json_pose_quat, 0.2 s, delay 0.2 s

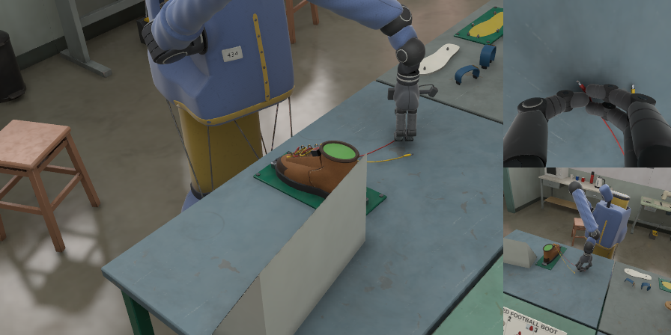R 716 194 813, 0 -6 -100, 84 -54 3, 0, tips 0 -9 158, 15 7 160, -15 8 159. Base. Camera 1942 -880 1911, -73 35 -59, 49 87 -9
{"arm": {"position": [0.716, 0.194, 0.813], "rotation": [0.025, 0.877, 0.480, -0.013], "gripper": 0.000, "thumb": [0.000, -0.009, 0.158], "index": [0.015, 0.007, 0.160], "middle": [-0.015, 0.008, 0.159]}, "base": [0.000, 0.000, 0.000]}

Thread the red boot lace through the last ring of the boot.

{"arm": {"position": [0.716, 0.194, 0.836], "thumb": [0.000, -0.006, 0.157], "index": [0.015, 0.005, 0.160], "middle": [-0.015, 0.009, 0.159]}}
